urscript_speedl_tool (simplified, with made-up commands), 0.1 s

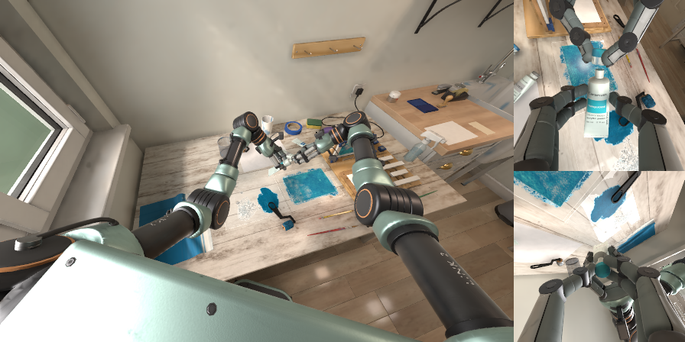R 163 518 474, -76 65 -3, -26 -34 -90, 9, tips 0 -12 144, 12 13 146, -12 15 146. L 111 553 468, 64 75 -16, -7 -14 -99, 28, tips 0 21 146, 12 -23 146, -12 -25 146. Base. Head 14 52. Camera 726, 0 79 61, 100 0 0

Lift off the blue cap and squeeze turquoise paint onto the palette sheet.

right: speedl(in_tool([0.001, 0.001, -0.079, 0.00, 0.00, 0.00]), a=5)
right: rq_move(255)
right: set_thumb([0.000, -0.029, 0.024])
right: set_index([0.000, 0.014, 0.009])
right: set_middle([0.000, 0.016, 0.007])
left: speedl(in_tool([0.000, 0.000, 0.000, 0.00, 0.00, 0.00]), a=5)
left: rq_move(230)
left: set_thumb([0.000, 0.000, 0.000])
left: set_index([0.000, 0.000, 0.000])
left: set_middle([0.000, 0.000, 0.000])
set_base([0.000, 0.000, 0.00])
set_head([0.00, 0.00])
